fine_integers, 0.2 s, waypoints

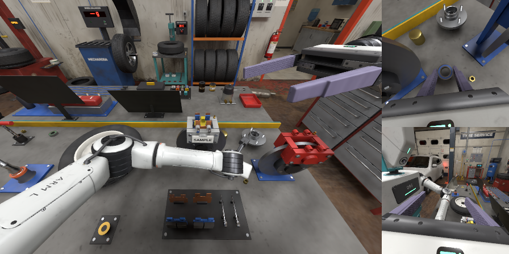R 392 -148 1266, -18 97 -17, 98 16 -13, 128. L 467 -186 840, 48 -29 -83, -51 -86 0, 50. Base. Head 0 43. Camera 153 0 1367, 73 0 -68, 0 -100 0
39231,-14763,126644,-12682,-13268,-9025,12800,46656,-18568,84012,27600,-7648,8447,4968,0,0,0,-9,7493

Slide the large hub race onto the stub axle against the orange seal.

39211,-14748,126658,-12703,-13260,-9046,12800,44729,-16029,87712,27803,-7146,8118,3969,-5,1,-1,-12,7484
